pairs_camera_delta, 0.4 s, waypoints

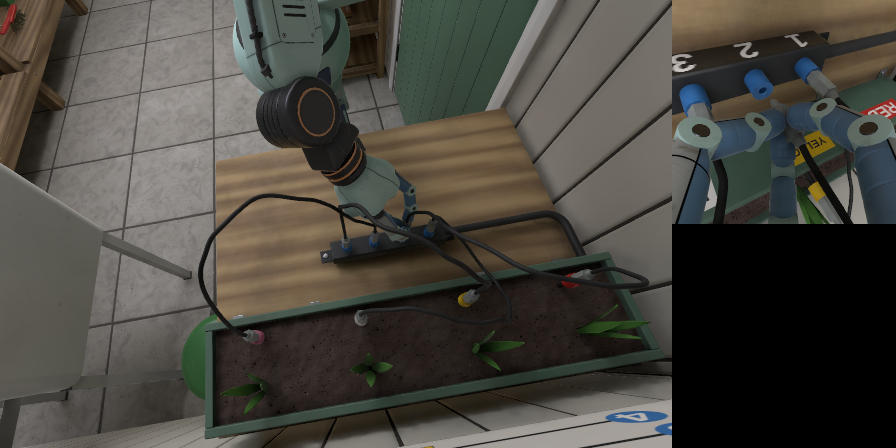R 108 0 518, 60 49 63, 73 -1 -69, 6, tips 0 -8 144, 12 5 145, -11 6 145. Base. Camera 1353, -8 -39 -92

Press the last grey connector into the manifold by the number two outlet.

position x=-1 y=+1 z=+3 rotation rx=-0.2 ry=-0.6 rz=+0.3 grip=+11 thumb thumb_x=+0 thumb_y=+16 thumb_z=-10 index index_x=-30 index_y=-11 index_z=-22 middle middle_x=+30 middle_y=-12 middle_z=-23
